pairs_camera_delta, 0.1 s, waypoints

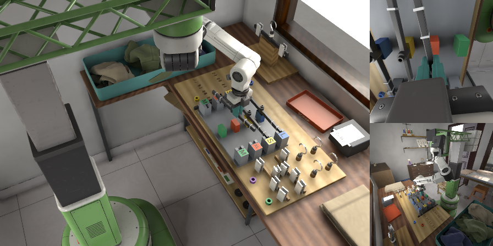R 220 -43 1503, 2 66 75, -82 44 -36, 9. Base. Camera 1223, -2 -66 -75

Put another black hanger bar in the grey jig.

position x=+9 y=+29 z=-13 rotation rx=+0.1 ry=+5.0 rz=+5.6 grip=-9 | base forward=+0 left=+0 turn_left=+0.0
